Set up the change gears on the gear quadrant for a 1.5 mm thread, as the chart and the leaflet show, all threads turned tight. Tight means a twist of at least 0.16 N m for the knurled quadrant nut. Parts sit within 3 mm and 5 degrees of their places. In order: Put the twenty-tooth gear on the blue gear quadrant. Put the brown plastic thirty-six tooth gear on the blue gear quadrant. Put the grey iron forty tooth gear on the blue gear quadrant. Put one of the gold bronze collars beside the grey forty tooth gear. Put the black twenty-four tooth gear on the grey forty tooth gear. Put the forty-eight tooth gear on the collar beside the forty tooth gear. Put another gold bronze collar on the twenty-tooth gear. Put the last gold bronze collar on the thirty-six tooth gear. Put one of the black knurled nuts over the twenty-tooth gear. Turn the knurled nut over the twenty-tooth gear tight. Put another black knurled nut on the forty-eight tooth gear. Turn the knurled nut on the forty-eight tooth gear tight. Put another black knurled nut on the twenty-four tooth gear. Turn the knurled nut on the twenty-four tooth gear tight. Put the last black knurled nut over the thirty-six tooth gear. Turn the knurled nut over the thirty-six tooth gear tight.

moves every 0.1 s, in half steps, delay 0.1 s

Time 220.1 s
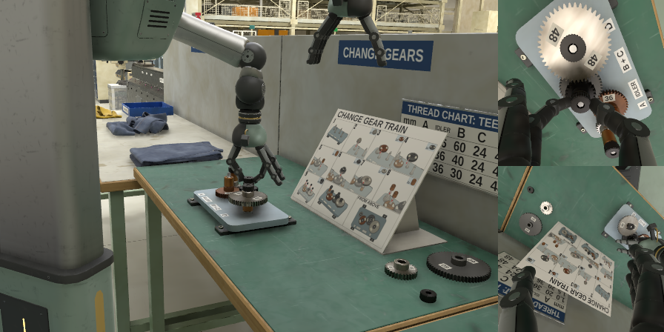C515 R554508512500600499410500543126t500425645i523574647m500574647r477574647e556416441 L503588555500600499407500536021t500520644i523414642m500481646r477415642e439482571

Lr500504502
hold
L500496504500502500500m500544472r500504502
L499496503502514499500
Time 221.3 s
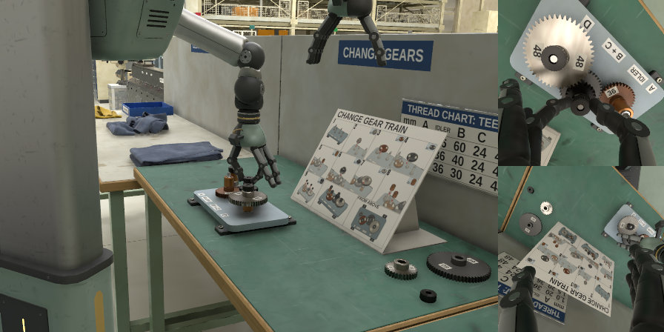C515 R554508512500600499410500543126t500425645i523574647m500574647r477574647e556416441 L502587555500600499413501549022t500520644i523412641m500481646r477422645e439482572

L500476504
L496462506t500500499
L485456521t500502500m500499500e490466519
L474456543t500508501i500494495m500493500r500490494
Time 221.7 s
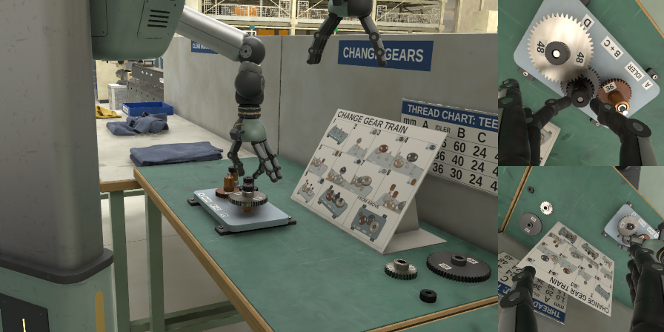C515 R554508512500600499410500543126t500425645i523574647m500574647r477574647e556416441 L502582556500600499413501549024t500521643i523412641m500480646r477421645e437477575

L462458567500502500500t500509501i500491493m500491500r500487492
L454460585500504500500i500493494r500486492
L449464594i500493495r500487491
L448468596500504500500t500503500i500488490r500489492
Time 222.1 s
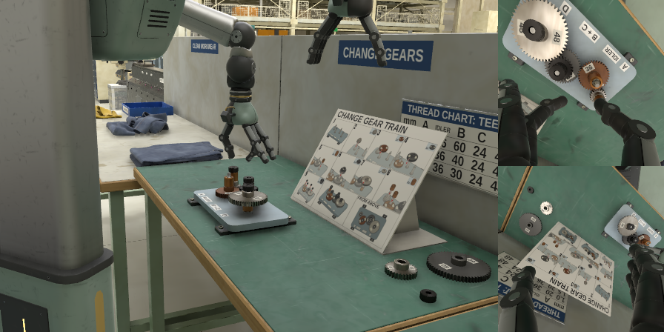C515 R554508512500600499410500543126t500425645i523574647m500574647r477574647e556416441 L494573572501600500414501551040t500529644i523408638m500472646r477407637e426470584

L448468596i500490491r500495496
L448468596501504502500i500493494r500493494
L446470597r500496496e460474523
L446472597500502500500i500497497e460472518
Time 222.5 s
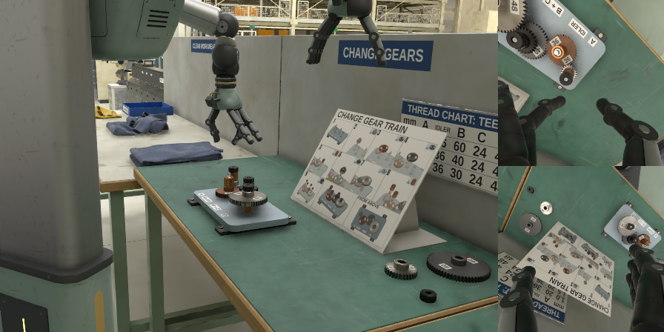C515 R554508512500600499410500543126t500425645i523574647m500574647r477574647e556416441 L483567594500600500416500554043t500531644i523401632m500471646r477399631e415464591

L452476588500502500500i500497497
L460478577500504500500
L466484559i500496496
L475486545
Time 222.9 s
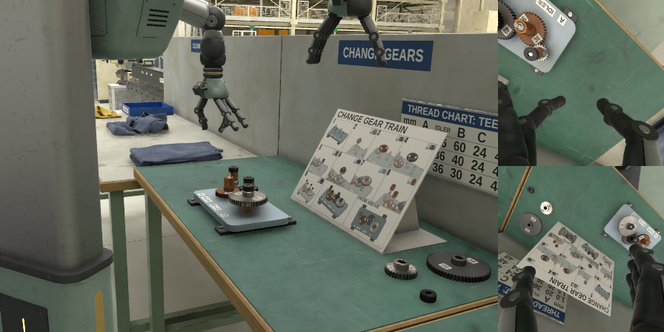C515 R554508512500600499410500543126t500425645i523574647m500574647r477574647e556416441 L474562612500600500417501555043t500531644i523400632m500471646r477398629e408460594

L481490529
L489492515
L492496507
hold
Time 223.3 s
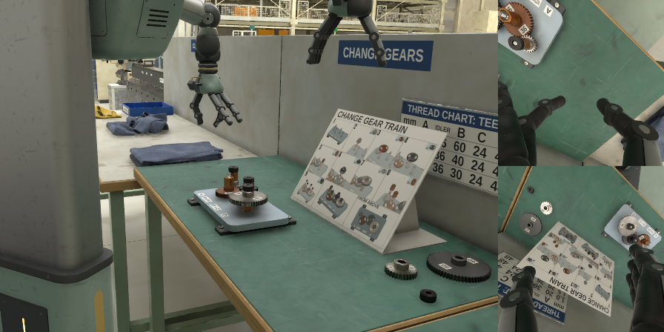C515 R554508512500600499410500543126t500425645i523574647m500574647r477574647e556416441 L471560618500600500417500555043t500531644i523400632m500471646r477398629e407459594

L497498499500502500500
hold
hold
hold
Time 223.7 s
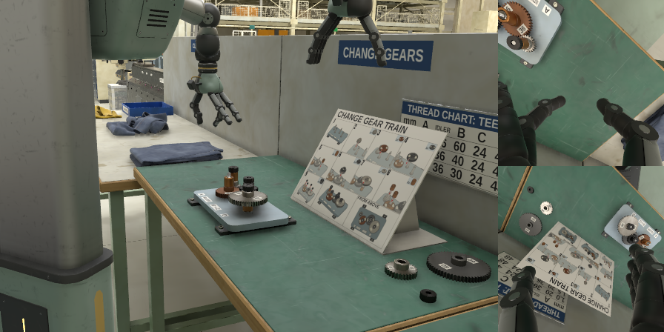C515 R554508512500600499410500543126t500425645i523574647m500574647r477574647e556416441 L471560618500600500417500556043t500531644i523400632m500471646r477398629e407459594

hold
L497500497
hold
L497500499
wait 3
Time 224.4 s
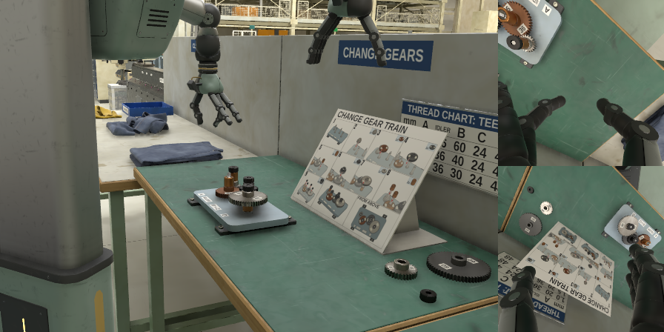C515 R554508512500600499410500543126t500425645i523574647m500574647r477574647e556416441 L471560618500600500417500556043t500531644i523400632m500471646r477398629e407459594

B500500499
B500500494
B500500486
B500500478
B501500471
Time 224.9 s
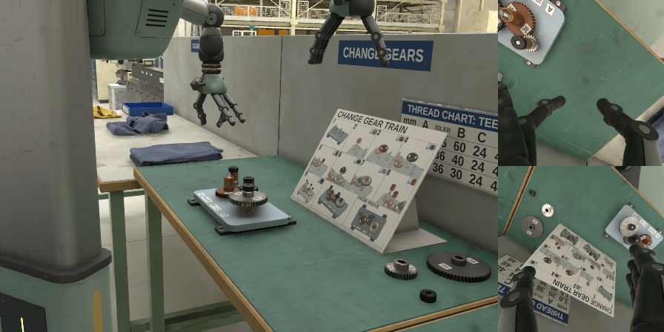C515 R555508507500600499411501546126t500425645i523574647m500574647r477574647e555416436 L476561617500600500419500559043t500531644i523400632m500471646r477398629e412459594

B501499465
B501499458
B501499452
B501499446
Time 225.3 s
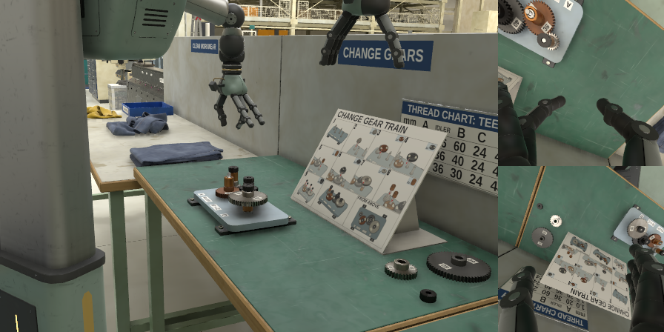C515 R560508488500600499419500559126t500425645i523574647m500574647r477574647e550416420 L498561608500600500429500570043t500531644i523400632m500471646r477398629e428459595

B501499442
B501500435
B501500432
B501499427
